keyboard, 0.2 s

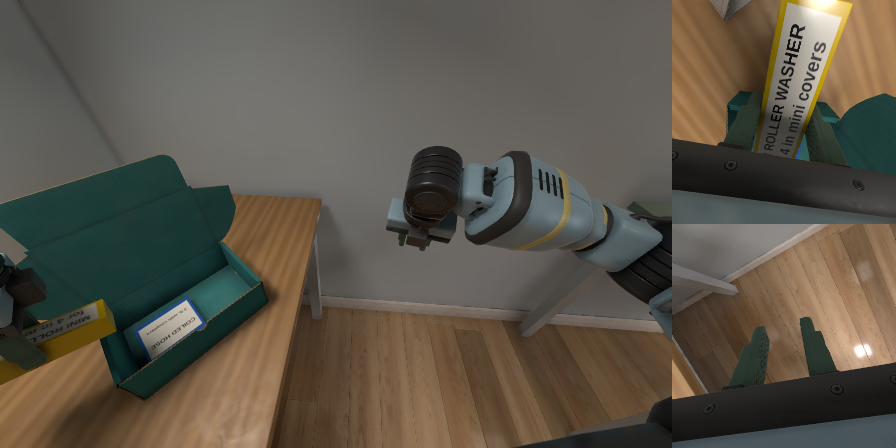R 164 376 360, 14 93 33, 94 -2 -34, 32. L -423 350 139, -12 99 -12, -68 1 74, 41. Base. Head -8 42. Camera 1328, 0 67 74, 100 0 0

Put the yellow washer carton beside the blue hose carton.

L> d41 f12 w32 i2 q1 l2 x2
